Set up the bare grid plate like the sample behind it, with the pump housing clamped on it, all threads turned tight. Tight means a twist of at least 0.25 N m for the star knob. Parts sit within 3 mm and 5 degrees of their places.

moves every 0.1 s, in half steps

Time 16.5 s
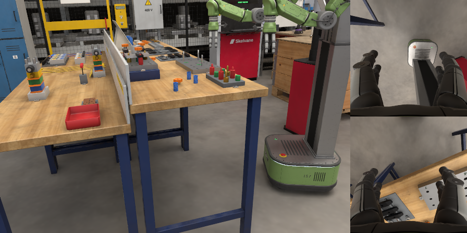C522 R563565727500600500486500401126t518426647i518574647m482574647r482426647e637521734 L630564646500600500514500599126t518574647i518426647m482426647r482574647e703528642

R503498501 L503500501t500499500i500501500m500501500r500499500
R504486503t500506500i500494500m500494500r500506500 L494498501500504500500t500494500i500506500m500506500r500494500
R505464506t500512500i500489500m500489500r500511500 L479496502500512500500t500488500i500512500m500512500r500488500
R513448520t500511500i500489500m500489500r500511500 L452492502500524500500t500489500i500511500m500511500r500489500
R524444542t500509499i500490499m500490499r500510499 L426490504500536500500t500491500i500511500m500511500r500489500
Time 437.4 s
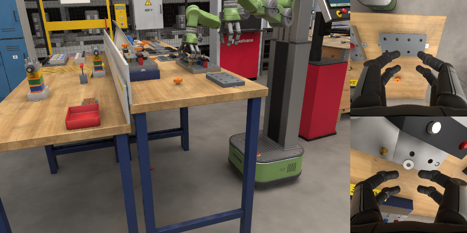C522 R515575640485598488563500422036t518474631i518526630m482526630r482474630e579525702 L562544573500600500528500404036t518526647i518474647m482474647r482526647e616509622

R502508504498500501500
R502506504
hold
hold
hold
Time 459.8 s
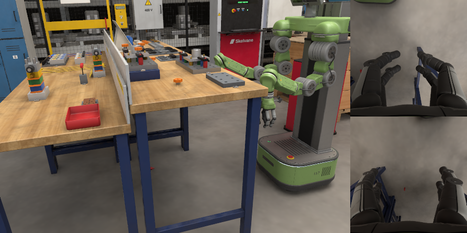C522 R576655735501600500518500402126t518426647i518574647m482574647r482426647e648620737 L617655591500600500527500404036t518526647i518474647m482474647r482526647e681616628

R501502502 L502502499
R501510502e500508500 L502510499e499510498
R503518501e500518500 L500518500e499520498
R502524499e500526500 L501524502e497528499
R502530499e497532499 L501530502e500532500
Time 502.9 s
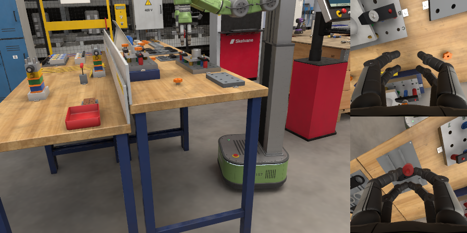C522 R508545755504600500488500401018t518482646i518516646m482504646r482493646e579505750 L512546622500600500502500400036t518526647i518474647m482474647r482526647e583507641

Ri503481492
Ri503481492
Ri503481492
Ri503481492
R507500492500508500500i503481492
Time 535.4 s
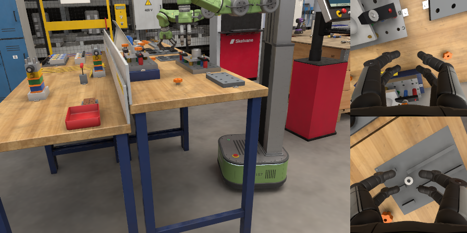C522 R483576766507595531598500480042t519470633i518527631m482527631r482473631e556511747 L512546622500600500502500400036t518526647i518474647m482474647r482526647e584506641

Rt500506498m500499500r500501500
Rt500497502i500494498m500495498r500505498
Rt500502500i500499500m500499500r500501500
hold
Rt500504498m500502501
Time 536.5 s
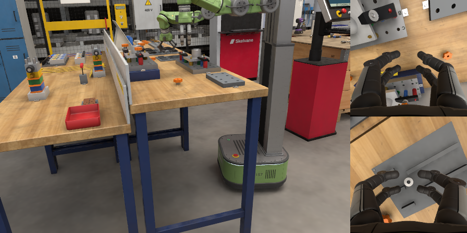C522 R483580766507595530598500480035t519475631i518525631m482525631r482475631e556512748 L512546622500600500502500400036t518526647i518474647m482474647r482526647e584506641

R502512499
R503508501
R503504501
hold
R502500499
hold
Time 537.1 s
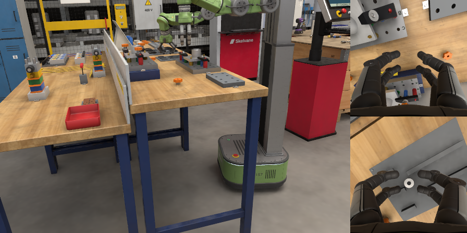C522 R483582766506595530598500480035t519475631i518525631m482525631r482475631e556513748 L512546622500600500502500400036t518526647i518474647m482474647r482526647e584506641

R503500501
hold
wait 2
R504510500498502501500
R505520502
R504522503498500501500
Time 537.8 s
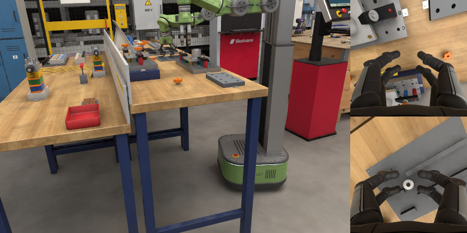C522 R483585766506595529598500479035t519475631i518525631m482525631r482475631e556514748 L512546622500600500502500400036t518526647i518474647m482474647r482526647e584506641

R501516502
R503516501
R503512501
R503508501
hold
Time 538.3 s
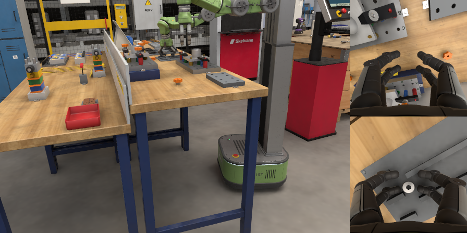C522 R483589766506596529598500479035t519475631i518525631m482525631r482475631e556516748 L512546622500600500502500400036t518526647i518474647m482474647r482526647e584506641

hold
Rt500503500i500497500m500497500r500503500
Rt500505500i500495500m500495500r500505500
Ri500495500m500495500r500505500
Rt500503500i500495500m500495500r500505500
Rt500502500i500495500m500495500r500505500
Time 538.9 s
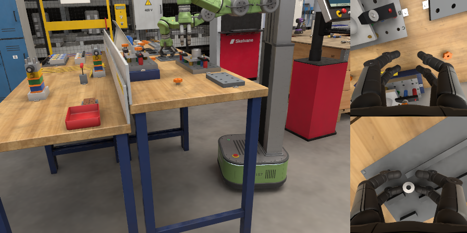C522 R483589767506596529598500479024t519480631i518520631m482520631r482480631e556516748 L512546622500600500502500400036t518526647i518474647m482474647r482526647e584506641

Rt500502500i500495500m500495500r500505500
Rt500503500i500495500m500500499r500500499
Rt500504500i500495500m500500499r500500499
Rt500504500i500495500
Rt500504500i500495500
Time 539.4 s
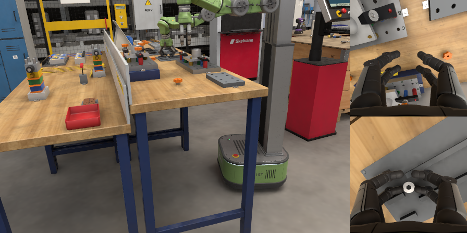C522 R483589766506596529598500479012t519484631i518513631m482519631r482481631e556516748 L512546622500600500502500400036t518526647i518474647m482474647r482526647e584506641

Rt500503500i500495500
Rt500503500i500495500
Rt500503500i500495500
Rt500503500i500496500
Rt500503500
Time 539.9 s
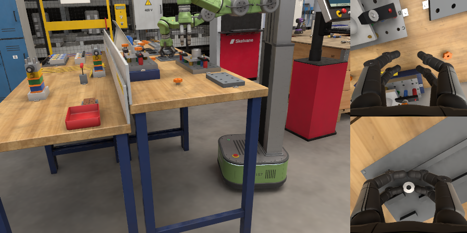C522 R483589766506596529598500479000t519490631i518505631m482519631r482481631e556516748 L512546622500600500502500400036t518526647i518474647m482474647r482526647e584506641

Rt500503500
Rt500504500
hold
Rt500504499
Rt500500498i500496498m500497499r500503499
Rt500500498i500495497
Rt500501498m500496499r500504499
Ri500496498
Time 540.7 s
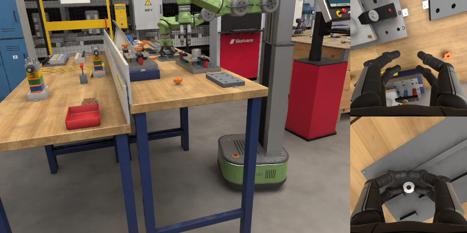C522 R483589766506596529598500479000t519491630i518504630m482519630r482481631e556516748 L512546622500600500502500400036t518526647i518474647m482474647r482526647e584506641

hold
hold
hold
hold
hold
Rt500502499i500497498
hold
Rt500501499
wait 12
Ri500498499
hold
Rt500501499
hold
hold
Ri500498498
hold
hold
hold
Ri500498499
hold
hold
hold
hold
hold
hold
hold
R503490501
R503480501
R502476499
R503476501
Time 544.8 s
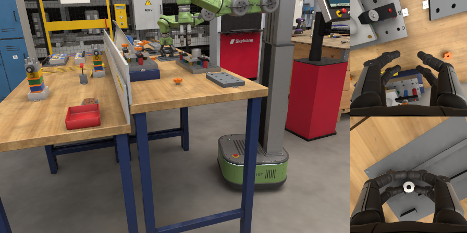C522 R483586766506596529598500479000t519491630i518504630m482519631r482482631e556515748 L512546622500600500502500400036t518526647i518474647m482474647r482526647e584506641

R503480501
R503484501
R502488499
R503492501
R503494501
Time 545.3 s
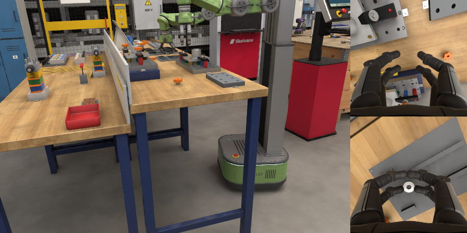C522 R483582766506596529598500479000t519491630i518504630m482519631r482482631e557514748 L512546622500600500502500400036t518526647i518474647m482474647r482526647e584506641

hold
hold
hold
hold
Rt500502499
hold
hold
hold
hold
hold
hold
hold
hold
hold
Rt500501499
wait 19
Ri500497499
hold
hold
hold
hold
hold
hold
R504476498
R508454494e505494497 Le497498499
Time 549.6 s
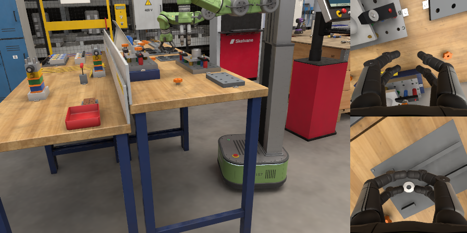C522 R483578766506596529598500479000t519491630i518504630m482519631r482482631e557513748 L512546622500600500502500400036t518526647i518474647m482474647r482526647e584506641

R514444484498498501500
R523450475497494499500
R531458464499492498500
R542472454498490496500
R547482447496488497500
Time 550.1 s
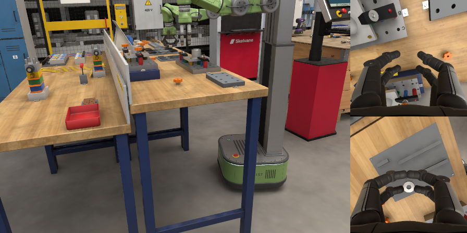C522 R491568757504596527599500486000t519491630i518504630m482519631r482482631e564512745 L512546622500600500502500400036t518526647i518474647m482474647r482526647e584505641

R550488441496486497500
R551492438496486497500
R553492437496486497500
R553492437496486497500i500498498
R552492440496486497500
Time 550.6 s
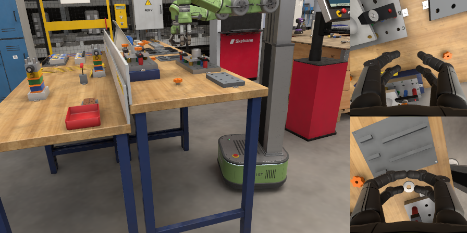C522 R504566740502597525600498499000t519491630i518504630m482519631r482482631e577514741 L512546622500600500502500400036t518526647i518474647m482474647r482526647e584505641

R552492440496486497500
R551492438496486497500i500498499
R551492438495486498500
R551492438496486500500
R553492437497486499500
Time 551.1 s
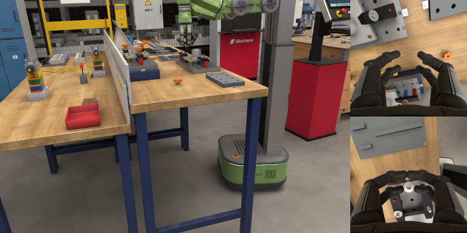C522 R518564723499598522599498513000t519491630i518504630m482519631r482482631e588514739 L512546622500600500502500400036t518526647i518474647m482474647r482526647e584505641

R554492439496486497500
R553492437496488497500
R551492438497488499500
R549496441497486499500
R543502449496488497500
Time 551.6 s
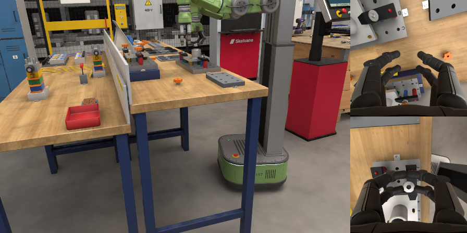C522 R531562707497598520597498525000t519491630i518504630m482519631r482482631e595514737 L512546622500600500502500400036t518526647i518474647m482474647r482526647e584505641

R529512469496492497500
R512518489
R502516499
R500510500
R501504502
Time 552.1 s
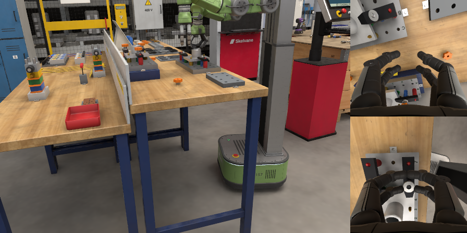C522 R533566704498598519596497527000t519491630i518504630m482519631r482482631e596516737 L512546622500600500502500400036t518526647i518474647m482474647r482526647e584505641

R504502503
R504502503
hold
hold
hold
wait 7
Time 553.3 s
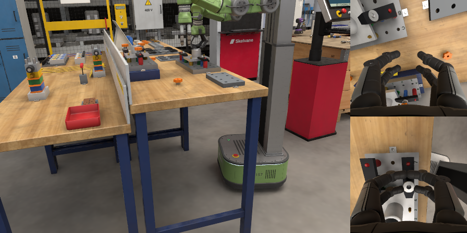C522 R533566704498598519596497527000t519491630i518504630m482519631r482482631e596516737 L512546622500600500502500400036t518526647i518474647m482474647r482526647e584505641

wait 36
R503498501503500501500
R503500501504500503500
R502500499504500503500
R504500500503500501500
R504500500503500501500
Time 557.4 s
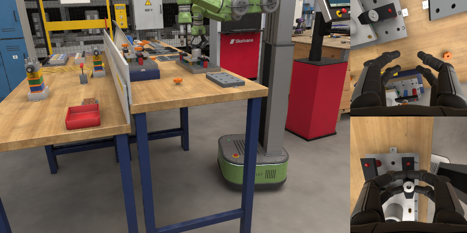C522 R534566704496598521596498527000t519491630i518504630m482519631r482482631e596516737 L512546622500600500502500400036t518526647i518474647m482474647r482526647e584505641

R503502501503500501500
R501504502
R501508502
R503510501
R503510501
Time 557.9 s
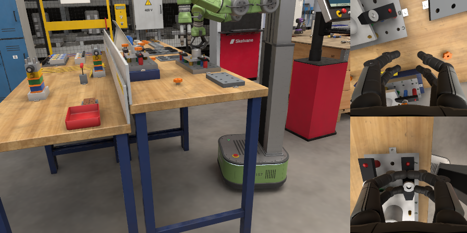C522 R534568704496597523596497527000t519491630i518504630m482519631r482482631e596517736 L512546622500600500502500400036t518526647i518474647m482474647r482526647e584505641

R503510501
R503508501i500499499
R503508501t500495500i500506500m500500499r500500499
R501508502t500487501i500517501m500505499r500495499
R501506502t500483501i500522501m500508500r500492500
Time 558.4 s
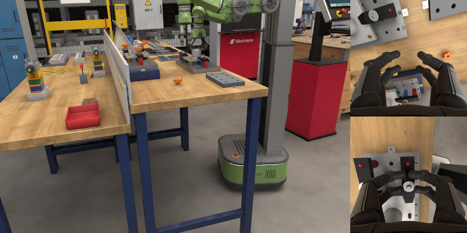C522 R534571704496597523596497527009t519485630i518510630m482519630r482481630e597519737 L512546622500600500502500400036t518526647i518474647m482474647r482526647e584505641

hold
hold
R503498501i500503500
hold
Rt500501500
hold
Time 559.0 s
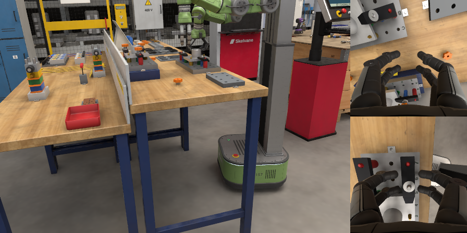C522 R534571703496597523596497527037t519473631i518526631m482526631r482474631e597519737 L512546622500600500502500400036t518526647i518474647m482474647r482526647e584505641

hold
R501476502 L499506489500486500500t500501500i500499500m500499500r500501500
R501450502 L495516473500472500500
R496432509499506503500 L491526455500456500500e484514481
R487426522499514503500e491466500 L488534441498442501500e479516477
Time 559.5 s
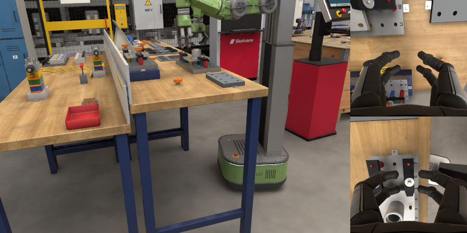C522 R533560705495597522597499525037t519474631i518526631m482526631r482474631e596514737 L511551614501600500526500403037t518527647i518473647m482473647r482526647e582507639

R468442552496532505500 L487538435498434501500
R451464579491550509500 L486538433498432501500
R445478598492562511500 L484538434499432503500
R446482606492564511500 L485538436499432503500
R452484612491566509500 L487538435498432501500
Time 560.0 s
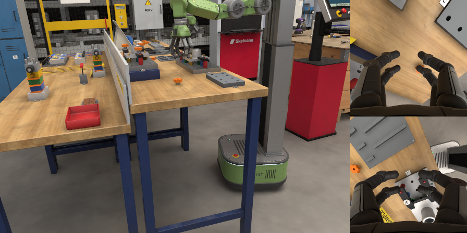C522 R519552727497599516597507475037t519474631i518526631m482526631r482474631e592512740 L506562596501600501578500437038t518527647i518473647m482473647r482527647e575508631

R457484614491566509500 L486538433498432501500
R465484617491566509500 L486538433498432501500
R471484618493566508500 L486540433498432501500
R478484619492566506500 L487538435496434502500
R485484620494564505500e475488535 L488534441496440502500
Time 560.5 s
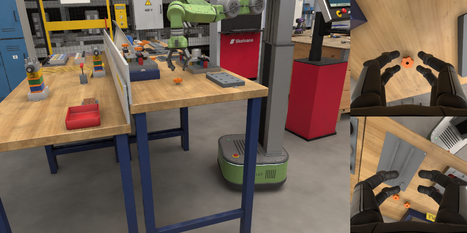C522 R511548758499600508564507423037t519474631i518526631m482526631r482474631e584513748 L502573578501600500600499494038t518527647i518473647m482473647r482527647e568506621

R492484621493566504500e477482539 L492524459499456503500
R498484620493566504500e477480543 L496512475499474503500
R506484618493562504500e480482544 L499504489498486501500e494504492
R512484611494558501500e482482543 L502502495498490501500
R511488587496546500500e481486537 L501500497
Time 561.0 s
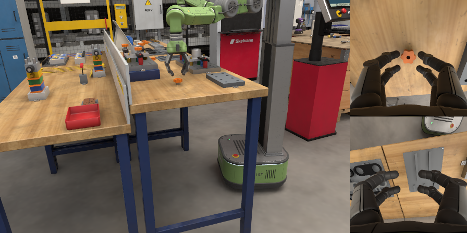C522 R511544788500600501512501401037t519474631i518526631m482526631r482474631e579508760 L501576573500600500599500514038t518527647i518473647m482473647r482527647e564506616

R508492559498532501500e489490526 L499500498498498501500
R507496528500516500500
L502500499
hold
R502500499
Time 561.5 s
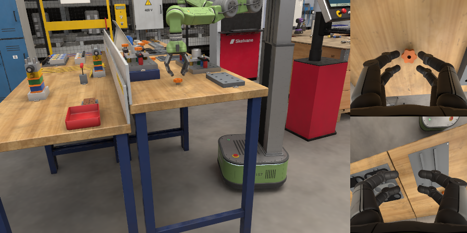C522 R511543794500600500501500400037t519474631i518526631m482526631r482474631e578506763 L500576572500600500599500514038t518527647i518473647m482473647r482527647e564506616

hold
hold
hold
hold
L504506500500502500500
